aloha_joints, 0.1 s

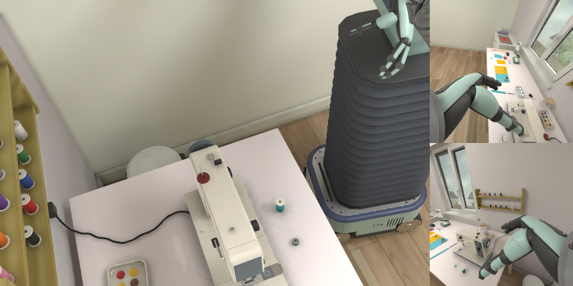R joints 69 67 -32 122 -109 63 -123, 419 -62 562, -11 75 -65, 96 25 13, 81, tips 13 -10 103, 18 89 104, 3 90 105. L joints 58 132 -10 132 -123 124 -56, 292 406 638, 81 6 -58, 30 -89 33, 81, tips 13 10 103, 18 -89 104, 3 -89 105. Torso joints 346. Camera 603 1044 1298, 0 -60 -80, -98 14 -11
[1.008, 2.306, -0.173, 2.308, -2.145, 2.166, -0.986, 1.00, 0.013, 0.010, 0.103, 0.018, -0.089, 0.104, 0.003, -0.089, 0.105, 1.202, 1.161, -0.553, 2.125, -1.904, 1.101, -2.142, 1.00, 0.013, -0.010, 0.103, 0.018, 0.089, 0.104, 0.003, 0.090, 0.105, 0.346]

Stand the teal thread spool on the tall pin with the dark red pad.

[1.008, 2.307, -0.173, 2.308, -2.145, 2.166, -0.986, 1.00, 0.013, 0.010, 0.103, 0.016, -0.089, 0.104, 0.003, -0.073, 0.104, 1.203, 1.160, -0.554, 2.124, -1.904, 1.101, -2.142, 1.00, 0.013, -0.010, 0.103, 0.018, 0.089, 0.104, 0.003, 0.090, 0.105, 0.346]
